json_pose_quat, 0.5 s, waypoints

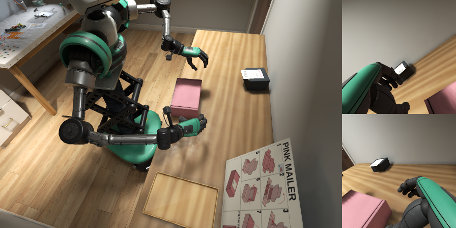R 488 -313 916, -1 81 -58, 100 6 7, 77, tips 15 1 124, 21 92 125, 4 94 125, -13 94 122, -28 101 104. L 532 15 947, 47 -3 -88, -88 10 -47, 39, tips 15 -18 124, 21 -72 125, 4 -72 125, -13 -73 122, -27 -76 109. Base. Camera 474 -821 1591, -9 61 -79, 100 8 -6
{"right": {"position": [0.488, -0.313, 0.916], "rotation": [0.310, -0.598, -0.658, -0.337], "gripper": 0.077, "thumb": [0.015, 0.001, 0.124], "index": [0.021, 0.092, 0.125], "middle": [0.004, 0.094, 0.125], "ring": [-0.013, 0.094, 0.122], "little": [-0.028, 0.101, 0.104]}, "left": {"position": [0.532, 0.015, 0.947], "rotation": [0.167, -0.647, 0.724, -0.173], "gripper": 0.039, "thumb": [0.015, -0.018, 0.124], "index": [0.021, -0.072, 0.125], "middle": [0.004, -0.072, 0.125], "ring": [-0.013, -0.073, 0.122], "little": [-0.027, -0.076, 0.109]}, "base": [0.000, 0.000, 0.000]}

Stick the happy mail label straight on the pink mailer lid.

{"right": {"position": [0.491, -0.318, 0.932], "rotation": [0.222, -0.537, -0.782, -0.224], "gripper": 0.060, "thumb": [0.015, 0.010, 0.124], "index": [0.021, 0.081, 0.125], "middle": [0.004, 0.085, 0.125], "ring": [-0.013, 0.085, 0.122], "little": [-0.028, 0.097, 0.106]}, "left": {"position": [0.657, 0.028, 0.944], "rotation": [0.239, -0.665, 0.668, -0.231], "gripper": 0.036, "thumb": [0.015, -0.022, 0.124], "index": [0.021, -0.072, 0.126], "middle": [0.004, -0.071, 0.125], "little": [-0.027, -0.075, 0.109]}}
